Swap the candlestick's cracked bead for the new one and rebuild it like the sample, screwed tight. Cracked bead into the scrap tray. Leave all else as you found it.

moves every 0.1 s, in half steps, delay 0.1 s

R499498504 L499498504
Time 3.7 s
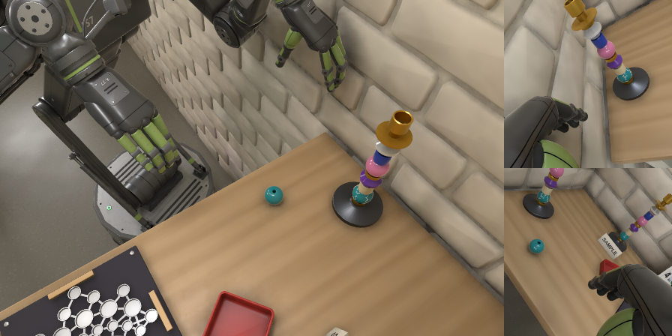C555 R453616343499600500583501444096t515488623i521606624m504606625r487607622l472604602e374598320 L526615386500600500417500556096t515512623i521394624m504394625r487393622l472396602e489626444

R501492503 L499492504
R501478503e502482501 L499478502e501480498
R498460503e500466500 L499462502e499464497
R498452503e500458500 L499452502e498456499
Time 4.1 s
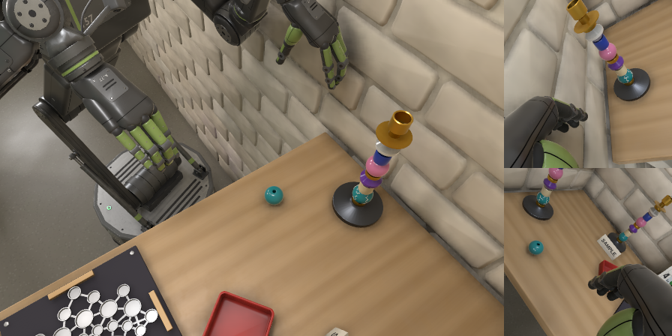C555 R453613343499600500583501444096t515488623i521606624m504606625r487607622l472604602e374596320 L526612386500600500417500556096t515512623i521394624m504394625r487393622l472396602e490625444

R499458504e500460500 L499458504e499458502
R501468503e498464499 L499468504e498468503
R501484503 L499484504
hold
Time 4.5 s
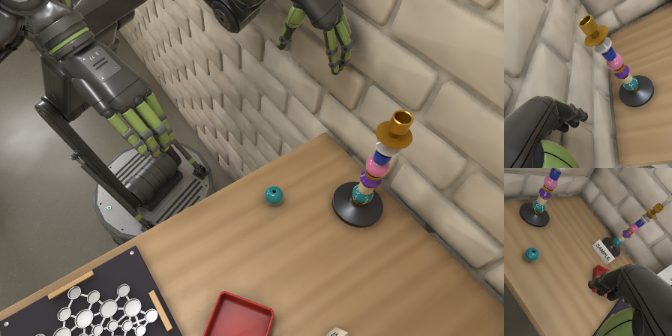C555 R453605343499600500583501444096t515488623i521606624m504606625r487607622l472604602e374587321 L526604386500600500417500556096t515512623i521394624m504394625r487393622l472396602e489616444

R498498503
hold
hold
hold
hold
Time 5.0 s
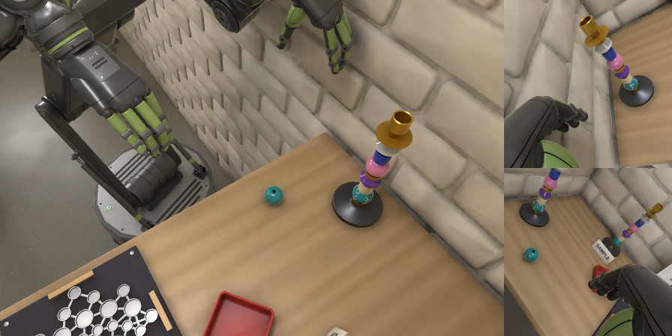C555 R453605343499600500583501444096t515488623i521606624m504606625r487607622l472604602e373587320 L526604386500600500417500556096t515512623i521394624m504394625r487393622l472396602e489615444

R501498506504502498500
R502500508509506497500
R503502509517508497500
R505504511521510497500
R507506512525514495500
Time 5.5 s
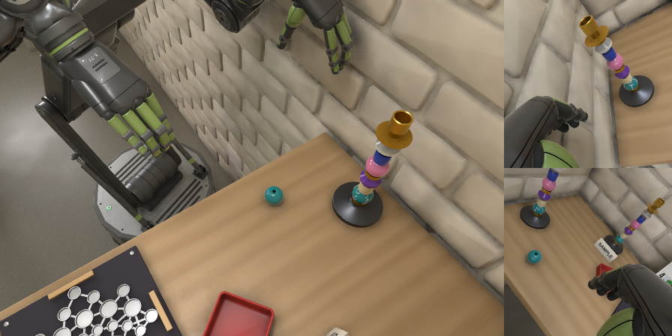C555 R454605345501600507581503441096t515488623i521606624m504606625r487607622l472604602e373587321 L526604386500600500417500556096t515512623i521394624m504394625r487393622l472396602e489615444

R509504516532516492500
R509504518538520494500
R509502518545524494500
R513500521551528493500
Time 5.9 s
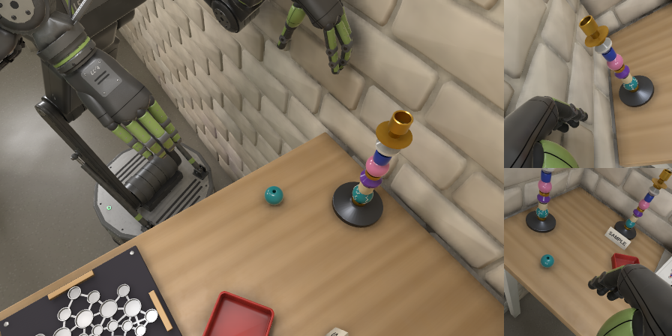C555 R456607348507595530573515434096t515488623i521606624m504606625r487607622l472604602e372590321 L526604386500600500417500556096t515512623i521394624m504394625r487393622l472396602e489615444

R514496522555530494500
R515490524563532496500
R515484524570534499500
R517478526577536501500
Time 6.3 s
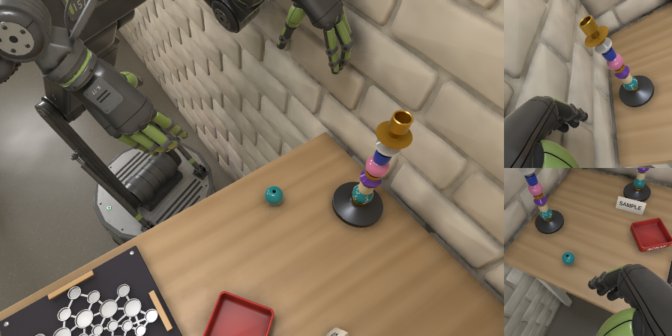C555 R460605354521575563559542431096t515488623i521606624m504606625r487607622l472604602e369594321 L526604386500600500417500556096t515512623i521394624m504394625r487393622l472396602e489615444

R517470528581536501500e483510503
R516460530583532505500e482510502
R513454531585528509500e486512503
R510448531585522509500e488514504
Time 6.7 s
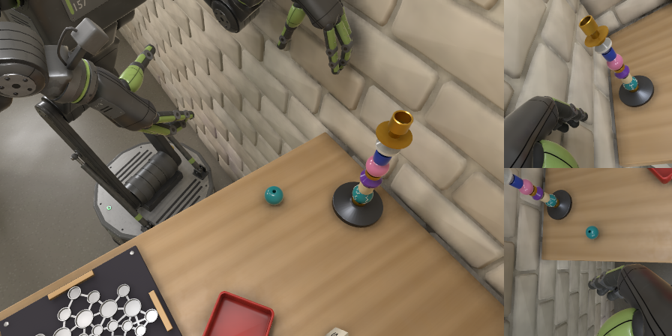C555 R464598360541528587541579455096t515488623i521606624m504606625r487607622l472604602e365597322 L526604386500600500417500556096t515512623i521394624m504394625r487393622l472396602e489615444

R509444530584518511500e491510503
R508440527585514514500e493510503
R509438523584510515500e499508502
R510438514583508517500e502506501
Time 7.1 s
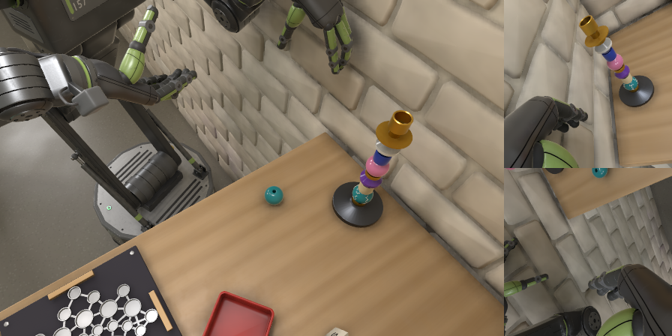C555 R467584366554477581529595508096t515488623i521606624m504606625r487607622l472604602e363599322 L526604386500600500417500556096t515512623i521394624m504394625r487393622l472396602e489615444

R511440505585508521500e494506501
R513444494586508522500e496508502
R517454482586508526500e499506502
R520464470588506530500e499506502
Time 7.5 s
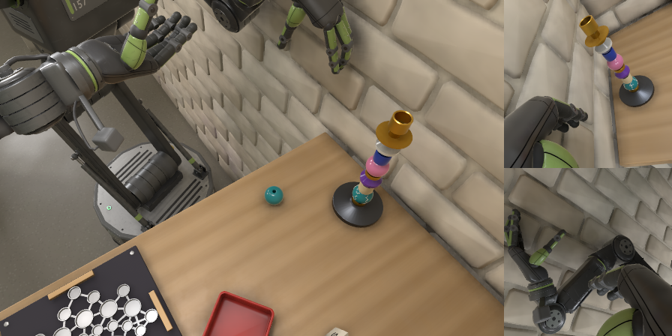C555 R471569365565443550518575564096t515488623i521606624m504606625r487607622l472604602e362600323 L526604386500600500417500556096t515512623i521394624m504394625r487393622l472396602e489615444

R524476461590506534500e499506502
R527492456590506539500e499506502
R530506455589506540500e499508502
R530522455588506542500e499508502
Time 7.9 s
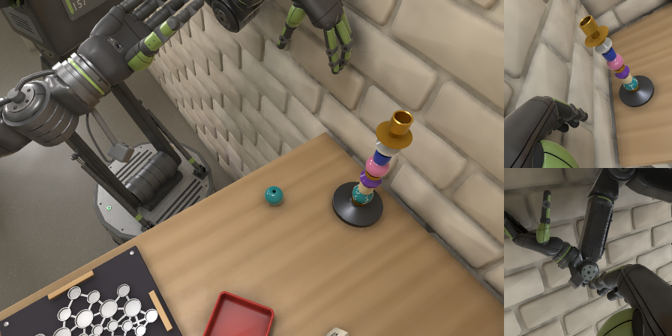C555 R477564355583444505508522597096t515488623i521606624m504606625r487607622l472604602e361601323 L526604386500600500417500556096t515512623i521394624m504394625r487393622l472396602e489615444

R530538455587504546500e503510502
R530552460587504549500e502508501
R525562466588506552500e502506501
R521574473585508557500e502506501
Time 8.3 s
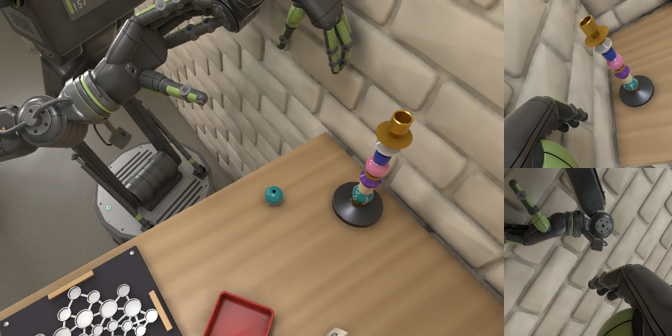C555 R485574343596484477515460590096t515488623i521606624m504606625r487607622l472604602e361602323 L526604386500600500417500556096t515512623i521394624m504394625r487393622l472396602e489615444

R512580482578510560500e503508502
R503574492567512557500e502504501
R492572502559512559500e500502500
R482558502544514553500e503502499
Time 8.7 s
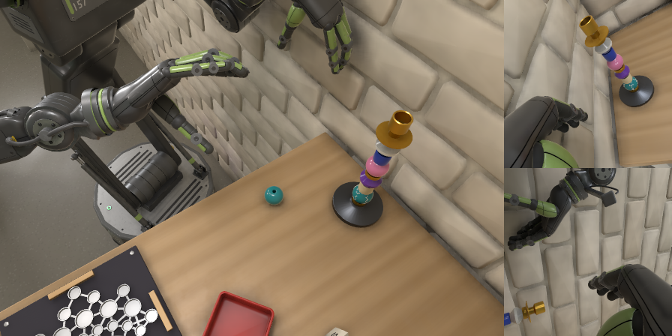C555 R488589338591532475540431560096t515488623i521606624m504606625r487607622l472604602e361603324 L526604386500600500417500556096t515512623i521394624m504394625r487393622l472396602e489615444

R473544504532512546500e504502501
R469534503527512542500e504502501
R464530503521512541500e504502501
R462526503518510538500e504502501
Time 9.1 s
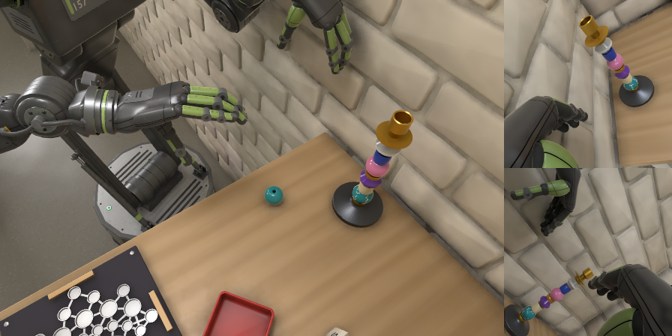C555 R483604338569571485571438532096t515488623i521606624m504606625r487607622l472604602e361604324 L526604386500600500417500556096t515512623i521394624m504394625r487393622l472396602e489615444

R459522504514510536500e503502499
R456518504513510535500e503502499
R456516504512510532500e503500499
R456514504510510531500e503502499
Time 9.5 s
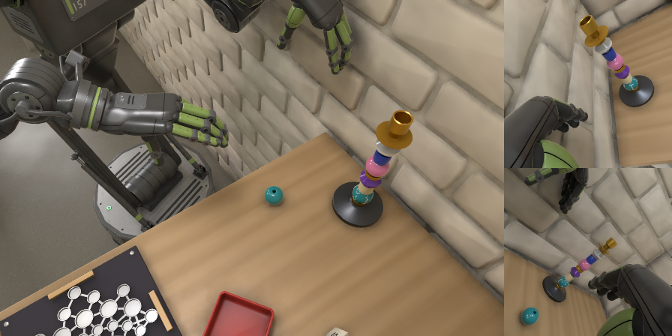C555 R473611338545589491588457519096t515488623i521606624m504606625r487607622l472604602e361604324 L526604386500600500417500556096t515512623i521394624m504394625r487393622l472396602e489615444

R455510506507510529500e504504501
R458508508507508526500e504504501
R462506506506508523500e503504499
R463504504505506521500e503500499
